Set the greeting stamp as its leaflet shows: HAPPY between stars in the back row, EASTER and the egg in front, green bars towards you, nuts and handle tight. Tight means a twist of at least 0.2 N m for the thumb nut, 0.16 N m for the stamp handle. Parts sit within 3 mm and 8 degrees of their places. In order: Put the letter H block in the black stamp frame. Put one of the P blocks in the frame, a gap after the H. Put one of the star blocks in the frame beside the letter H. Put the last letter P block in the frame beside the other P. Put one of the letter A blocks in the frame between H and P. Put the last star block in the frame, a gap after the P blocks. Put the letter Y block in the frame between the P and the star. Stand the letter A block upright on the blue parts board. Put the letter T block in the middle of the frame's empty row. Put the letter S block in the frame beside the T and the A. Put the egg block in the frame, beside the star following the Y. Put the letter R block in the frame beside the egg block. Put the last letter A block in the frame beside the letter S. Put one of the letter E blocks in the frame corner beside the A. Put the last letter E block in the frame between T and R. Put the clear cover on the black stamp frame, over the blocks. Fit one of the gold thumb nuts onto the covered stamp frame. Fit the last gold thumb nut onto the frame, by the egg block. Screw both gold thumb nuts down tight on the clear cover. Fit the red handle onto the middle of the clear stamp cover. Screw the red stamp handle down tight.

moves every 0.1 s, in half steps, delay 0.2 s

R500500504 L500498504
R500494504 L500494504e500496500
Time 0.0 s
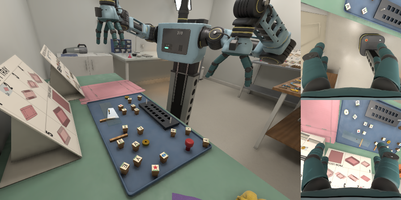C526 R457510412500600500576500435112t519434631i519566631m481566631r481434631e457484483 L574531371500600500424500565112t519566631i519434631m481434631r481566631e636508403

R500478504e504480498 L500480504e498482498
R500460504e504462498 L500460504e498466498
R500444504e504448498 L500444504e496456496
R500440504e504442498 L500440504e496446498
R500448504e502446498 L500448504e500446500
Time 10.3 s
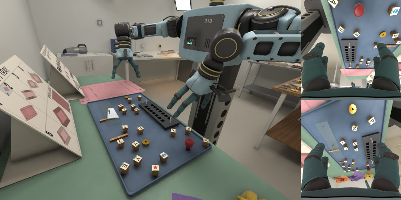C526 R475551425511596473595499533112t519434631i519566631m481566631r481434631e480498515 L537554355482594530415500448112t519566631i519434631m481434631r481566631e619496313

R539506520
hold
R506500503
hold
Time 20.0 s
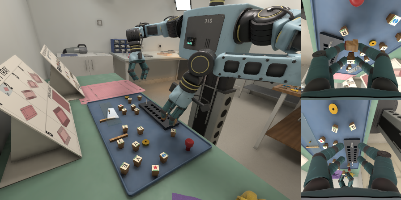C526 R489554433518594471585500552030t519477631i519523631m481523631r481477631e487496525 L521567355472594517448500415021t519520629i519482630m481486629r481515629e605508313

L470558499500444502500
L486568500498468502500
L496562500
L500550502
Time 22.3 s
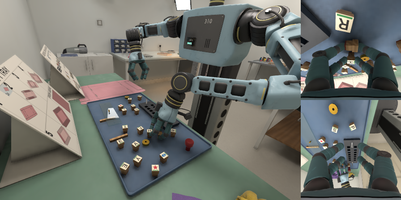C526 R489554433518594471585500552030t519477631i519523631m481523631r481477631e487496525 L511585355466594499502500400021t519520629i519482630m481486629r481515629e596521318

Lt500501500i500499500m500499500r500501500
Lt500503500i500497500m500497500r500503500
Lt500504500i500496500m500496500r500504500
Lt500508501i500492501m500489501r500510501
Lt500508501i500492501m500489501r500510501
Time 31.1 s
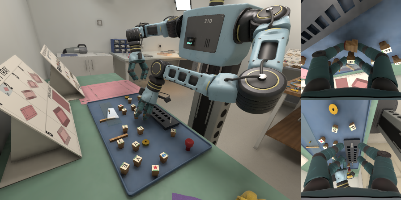C526 R488554433518594471585500552030t519477631i519523631m481523631r481477631e487496525 L495581380466594499502499400021t519519630i519481630m481485629r481515629e571527330

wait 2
L502504498
L502510498
L504516498
L504516500
L502514500
L502510500
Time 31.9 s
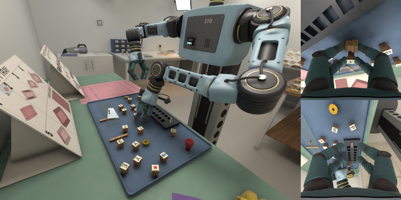C526 R488554433518594471585500552030t519477631i519523631m481523631r481477631e487496525 L495583380466594499502499400021t519519630i519481630m481485629r481515629e571528330

hold
hold
hold
hold
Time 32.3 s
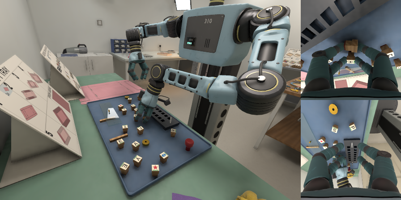C526 R488554433518594471585500552030t519477631i519523631m481523631r481477631e487496525 L495585380466594499502499400021t519519630i519481630m481485629r481515629e571529330

Lt500487495i500521491m500518492r500482492
Lt500499500i500499500m500499500r500499500
Lt500502500i500498500m500498500r500502500
Lt500504500i500496500m500496500r500504500
Lt500508500i500494500m500491500r500509500
Lt500510501i500492500m500488501r500512501
Lt500506501i500494500m500491501r500509501
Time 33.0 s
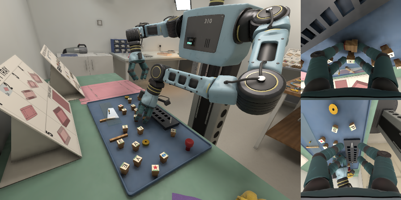C526 R488554433518594471585500552030t519477631i519523631m481523631r481477631e487496525 L495585380466594499502499400028t519522630i519478630m481482629r481518629e571529330

Lr500506501
Li500499501m500498501
Lr500501501
hold
hold
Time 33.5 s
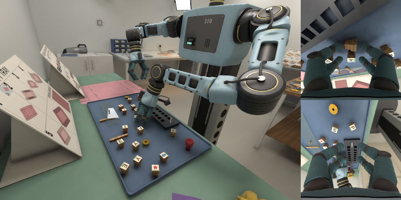C526 R488554433518594471585500552030t519477631i519523631m481523631r481477631e487496525 L495585380466594499502499400042t519529631i519471631m481471631r481529631e571529330

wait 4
L502486500
L502472500
L502452500
L502438500
L502432500
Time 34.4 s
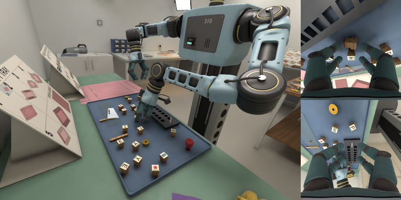C526 R488554433518594471585500552030t519477631i519523631m481523631r481477631e487496525 L495582380466594499502499400042t519529631i519471631m481471631r481529631e571528330

L502438502
hold
L502484502502498500500
L502510500
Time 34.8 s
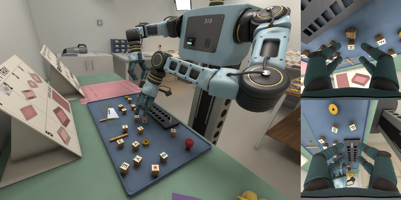C526 R488554433518594471585500552030t519477631i519523631m481523631r481477631e487496525 L495572380466594499502500400042t519529631i519471631m481471631r481529631e570525328

L502526500
L504532500
L504530500
L504520500
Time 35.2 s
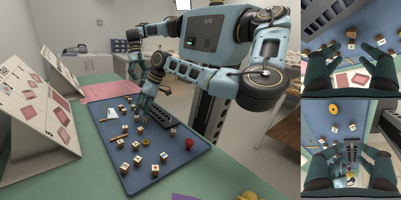C526 R488554433518594471585500552030t519477631i519523631m481523631r481477631e487496525 L495574380466594499503500400042t519529631i519471631m481471631r481529631e570526328

hold
L502504500
hold
hold
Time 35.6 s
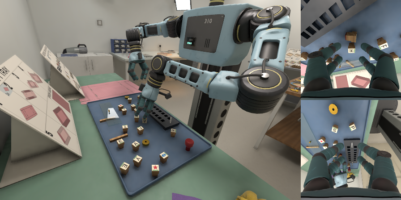C526 R488554433518594471585500552030t519477631i519523631m481523631r481477631e487496525 L495577380466594499503500400042t519529631i519471631m481471631r481529631e571527329

hold
L502506500
L502516500
L502524500
L504530500
L504530500
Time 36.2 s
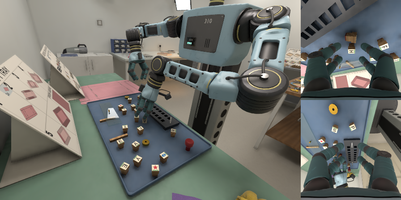C526 R488554433518594471585500552030t519477631i519523631m481523631r481477631e487496525 L495578380466594499503500400042t519529631i519471631m481471631r481529631e571527329

L502528500e500502502
L502522500
L502516500
L502510500
